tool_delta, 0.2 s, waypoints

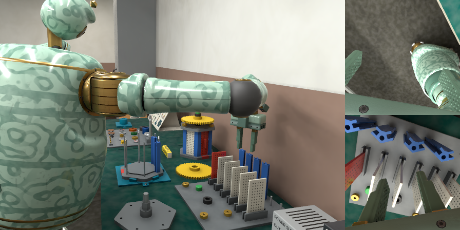R 264 300 926, 0 100 0, 74 0 -68, 40. L -514 164 1279, -1 100 0, 83 1 -55, 110. Base. Camera 487, 0 20 98, 100 -1 0

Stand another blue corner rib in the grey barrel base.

R508552506499500546500 L500500500
